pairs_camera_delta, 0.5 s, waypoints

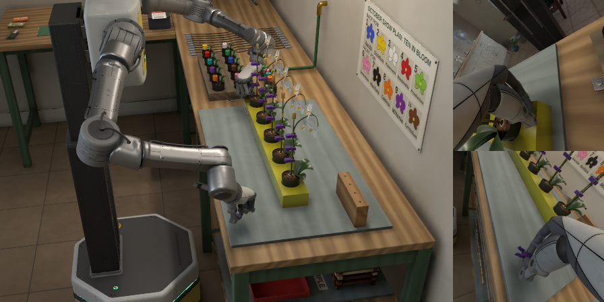R 37 204 1742, 1 84 55, 57 -46 69, 0, tips 18 42 122, 19 65 123, 7 47 73, -11 44 65. L 86 -214 2347, 15 90 40, 78 -36 52, 0, tips 19 -46 120, 20 -55 121, 7 -49 67, -11 -47 60. Base. Camera 1163, -2 -84 -54

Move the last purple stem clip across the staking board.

R: position x=+7 y=-20 z=-1 rotation rx=+2.1 ry=+20.5 rz=+16.9 thumb thumb_x=+3 thumb_y=+26 thumb_z=-14 index index_x=+6 index_y=-25 index_z=-15 middle middle_x=+0 middle_y=+1 middle_z=-5 ring ring_x=+0 ring_y=+2 ring_z=-4 | L: position x=+0 y=+8 z=+6 rotation rx=-0.2 ry=+0.0 rz=+0.0 thumb thumb_x=+3 thumb_y=-27 thumb_z=-13 index index_x=+5 index_y=+23 index_z=-15 middle middle_x=+0 middle_y=+1 middle_z=+1 ring ring_x=+0 ring_y=+0 ring_z=+0 | base forward=+0 left=+0 turn_left=+0.0
